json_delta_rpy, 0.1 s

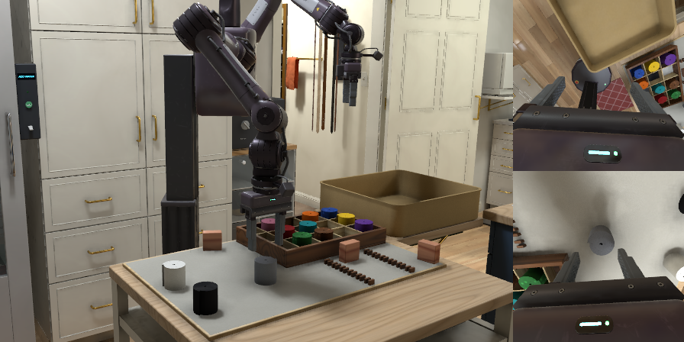R 155 -649 99, 0 0 -100, -84 -55 0, 64. L 441 -56 373, 0 0 -100, 0 -100 0, 110. Base. Camera 108 -1868 523, 2 98 -21, 100 -2 1

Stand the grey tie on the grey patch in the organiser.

{"right": {"position": {"x": -0.7, "y": -2.9, "z": -2.7}}}
